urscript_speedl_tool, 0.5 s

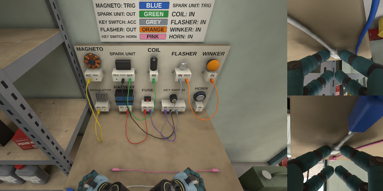R 206 614 190, 69 62 37, -48 0 88, 12, tips 18 -13 131, 19 16 131, -19 7 131, -19 -10 131. L -223 613 177, -70 62 35, -44 1 -90, 12, tips 18 14 131, 19 -15 132, -19 -10 131, -19 7 131. Base. Head 0 41. Camera 1461, 0 66 76, 100 0 0

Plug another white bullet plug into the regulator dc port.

speedl(in_tool([-0.025, 0.008, -0.026, -0.03, 0.00, -0.02]), a=5) # right
rq_move(255) # right
set_thumb([0.000, 0.039, -0.019]) # right
set_index([0.000, -0.056, -0.027]) # right
set_middle([0.000, -0.049, -0.033]) # right
set_ring([0.000, 0.054, -0.033]) # right
speedl(in_tool([-0.028, -0.011, -0.017, 0.03, 0.00, 0.04]), a=5) # left
rq_move(255) # left
set_thumb([0.000, -0.048, -0.026]) # left
set_index([0.000, 0.069, -0.043]) # left
set_middle([0.000, 0.066, -0.047]) # left
set_ring([0.000, -0.067, -0.051]) # left
set_base([0.000, 0.000, 0.000])
set_head([0.00, 0.00])
